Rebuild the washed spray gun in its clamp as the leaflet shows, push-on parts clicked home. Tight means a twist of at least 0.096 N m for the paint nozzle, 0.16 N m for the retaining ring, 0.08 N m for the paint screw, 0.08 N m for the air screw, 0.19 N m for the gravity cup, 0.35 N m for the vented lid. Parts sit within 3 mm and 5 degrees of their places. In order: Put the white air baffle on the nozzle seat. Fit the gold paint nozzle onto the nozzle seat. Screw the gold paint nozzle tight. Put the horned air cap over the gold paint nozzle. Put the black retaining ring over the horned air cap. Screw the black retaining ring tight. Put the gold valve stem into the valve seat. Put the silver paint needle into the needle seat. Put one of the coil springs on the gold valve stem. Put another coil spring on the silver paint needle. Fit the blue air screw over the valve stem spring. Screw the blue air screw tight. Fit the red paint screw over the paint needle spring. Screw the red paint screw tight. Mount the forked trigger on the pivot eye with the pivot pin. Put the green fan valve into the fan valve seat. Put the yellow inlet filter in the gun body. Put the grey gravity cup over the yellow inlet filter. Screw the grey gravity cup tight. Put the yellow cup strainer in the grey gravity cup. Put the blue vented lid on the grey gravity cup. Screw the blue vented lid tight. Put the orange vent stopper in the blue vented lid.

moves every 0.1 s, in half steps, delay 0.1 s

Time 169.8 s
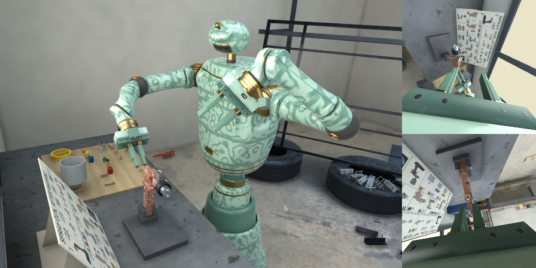C522 R457627484541564435585499553016e433586593 L507570447429571496431430479052e604573460

hold
R500498500500500500484
hold
hold
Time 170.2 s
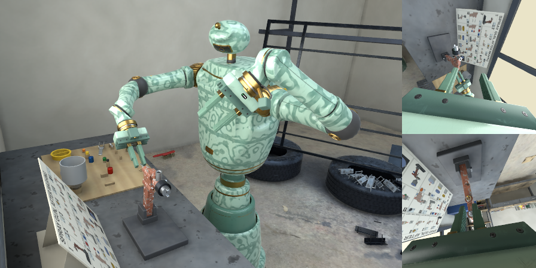C522 R457627484541564435585499553003e433586593 L507570446429571496431430479052e604573460

R501500502
hold
R504500495
R508500489
R510498488
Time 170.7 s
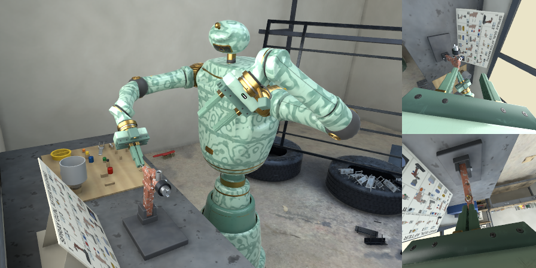C522 R457627483541564435585499553002e434586592 L507570447429571496431430479052e604573460

R510498488
R510498488
R510500488
R508500489
